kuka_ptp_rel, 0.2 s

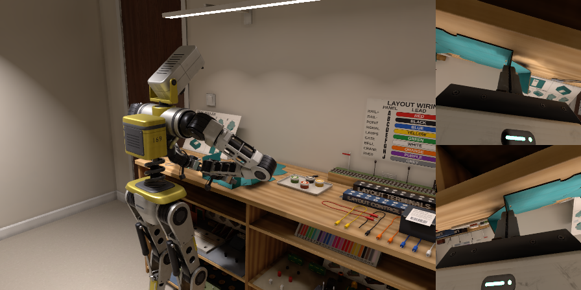R joints 42 50 -107 138 -27 -93 106, 325 -158 42, 83 -1 -55, 6 100 6, 2. L joints 62 26 -122 132 -11 -102 117, 337 72 43, 83 -8 -56, 6 100 -6, 2. Torso joints 470. Base. Camera -851 -1157 647, 70 66 -26, 68 -73 -1

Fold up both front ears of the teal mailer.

R: PTP_REL {A1 -0.03, A2 -0.05, A3 0.04, A4 0.01, A5 0.01, A6 -0.05, A7 -0.04}
R: GRIP(0.0)
L: GRIP(0.0)
